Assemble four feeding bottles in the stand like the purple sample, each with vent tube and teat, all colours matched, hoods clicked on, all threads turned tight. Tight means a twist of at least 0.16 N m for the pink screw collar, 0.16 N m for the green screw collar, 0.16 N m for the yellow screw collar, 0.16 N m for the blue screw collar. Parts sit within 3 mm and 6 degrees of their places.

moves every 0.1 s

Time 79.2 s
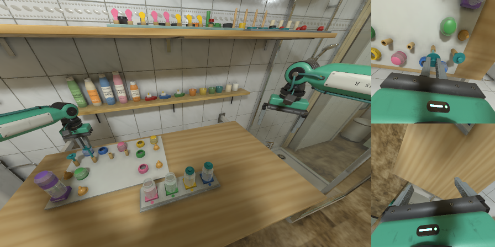C533 R593574358500600500413500549110e642523278 L369615371501600500404501472015e350548280

L532469487e501488498
L541476484e502488499
L546484483e503491502
L548488482
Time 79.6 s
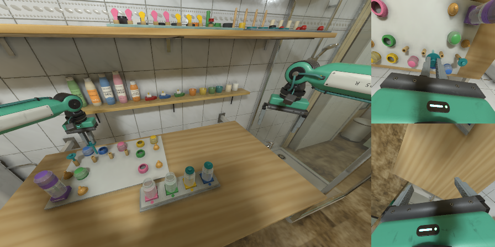C533 R593574358500600500413500549110e642523278 L385605365501600500404501472015e350543278

L548488482500499500500
L548488482
L548488481e509489511
L548488481e511487513
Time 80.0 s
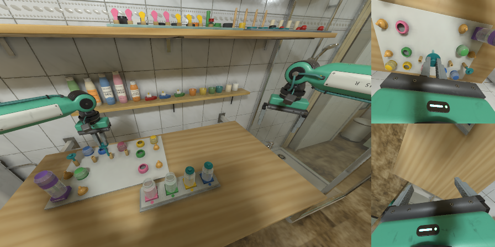C533 R593574358500600500413500549110e642523278 L406600357500600500404500471015e352540281

L548488482e512488515
L548488482e514488517
L547488482e516486518
L548488482e518485519
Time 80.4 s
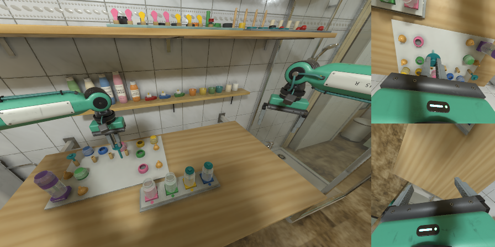C533 R593574358500600500413500549110e642523278 L427595349500600500404500471015e358534287

L548488482e521484520
L547488481
L547488482
L547488482
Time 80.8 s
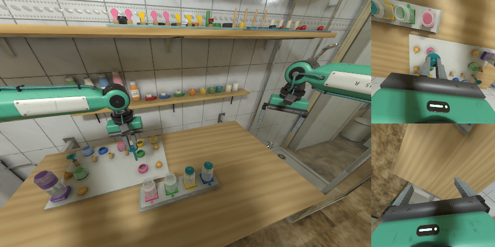C533 R593574358500600500413500549110e642523278 L449590341500600500404500471015e367527296

L547488481e531482521
L547488481e533480519
L547490482e535483519
L546498482e536489521
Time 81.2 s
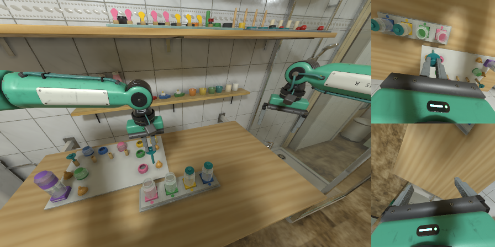C533 R593574358500600500413500549110e642523278 L470585334500600499404500471015e382518305

L541508484e535494521
L528526489e526504519
L514542493
L504546496
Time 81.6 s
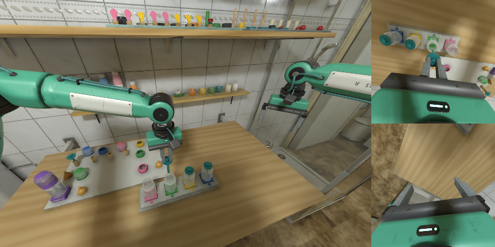C533 R593574358500600500413500549110e641523278 L483596329500600499404499471015e393519313

L500541499
L499533499
L499524498e506511507
L499516499e504505504
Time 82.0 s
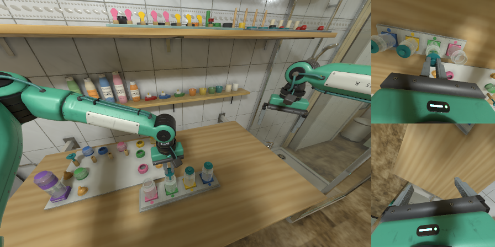C534 R593574358500600500413500549110e642523277 L484612328500600499404500471015e396526317

L499509499
L498503499500499500500
L498500499
hold
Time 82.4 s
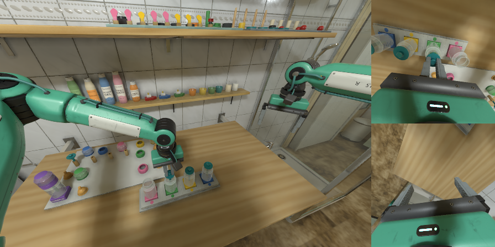C533 R593574358500600500413500549110e642523277 L483614328500600499404500471015e396527318

hold
hold
hold
L498499499
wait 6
L499503499
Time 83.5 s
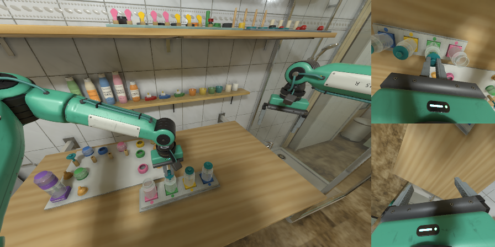C533 R593574358500600500413500549110e642523278 L483614328500600499404500471015e396527318

L500505499
L500505499
L500504499
L499504499
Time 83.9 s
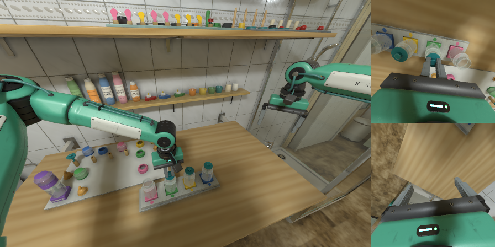C533 R593574358500600500413500549110e642523277 L483617328500600499404500470015e397529319

hold
L499500499
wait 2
L499500499500500500516
hold
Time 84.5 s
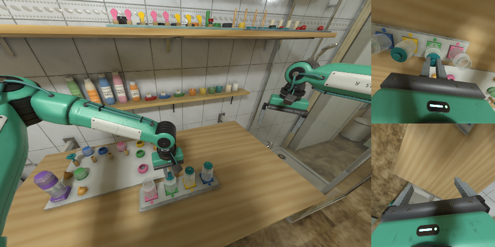C533 R593574358500600500413500549110e642523278 L483617328500600499404500471025e397529319

hold
hold
L499494499
L498486499
